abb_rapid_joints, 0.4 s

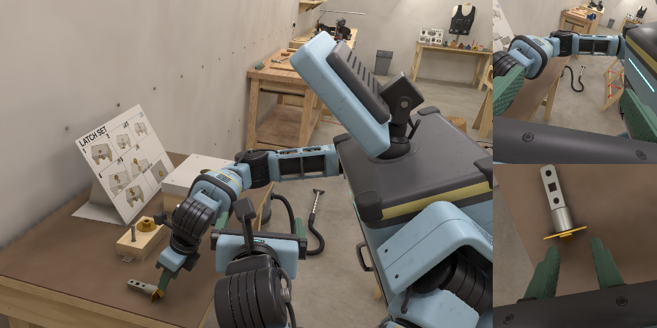R joints 103 5 -85 80 58 -93 -87, 562 17 55, 30 -11 -95, -34 -94 0, 36. L joints 59 37 13 124 -53 86 -20, 358 211 365, -3 -99 -12, -100 3 3, 110. Torso joints 422. Camera 370 772 724, 3 -91 -41, -99 -7 7
T_ROB_R: MoveAbsJ [102.8,4.6,-84.7,79.5,58.4,-93.0,-87.0], vmax, fine, tool0;
T_ROB_R: g_MoveTo 36.0;
T_ROB_L: MoveAbsJ [59.0,37.1,12.8,123.8,-53.3,86.0,-19.7], vmax, fine, tool0;
T_ROB_L: g_MoveTo 110.0;
Set_torso [422.1];

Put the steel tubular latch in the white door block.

T_ROB_R: MoveAbsJ [100.2,3.8,-86.4,76.3,55.9,-88.8,-89.1], vmax, fine, tool0;
T_ROB_L: MoveAbsJ [58.9,37.1,12.8,123.8,-53.3,86.0,-19.7], vmax, fine, tool0;
